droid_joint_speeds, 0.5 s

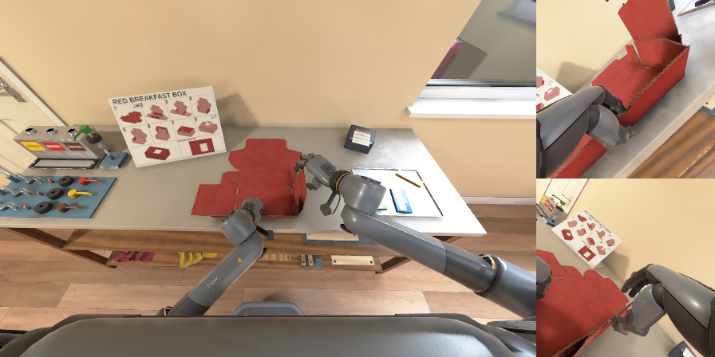R joints 7 63 -43 129 -2 -32 57, 515 -122 179, 40 22 -89, 78 44 45, 48, tips 17 16 123, 27 80 125, 6 82 124, -16 82 121. L joints -8 16 -45 111 -21 -60 40, 450 42 22, 11 -1 -99, -98 19 -11, 0, tips 17 -37 122, 24 -55 123, 6 -53 123, -13 -49 120. Torso joints 721. Base. Head 0 52. Camera 125 0 668, 62 0 -79, 0 -100 0

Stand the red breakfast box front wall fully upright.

[0.32, 0.09, -0.17, 0.12, 0.30, -0.22, -0.04, 0.50, -0.002, -0.028, 0.004, 0.001, 0.009, 0.001, 0.000, 0.000, 0.002, 0.001, -0.004, 0.000, -0.17, 0.06, -0.05, 0.27, -0.24, 0.07, 0.05, 0.81, -0.001, 0.018, 0.002, 0.002, -0.018, 0.003, 0.000, -0.022, 0.002, -0.002, -0.023, 0.002, 0.000, 0.000, 0.000, 0.000, 0.00, 0.00]
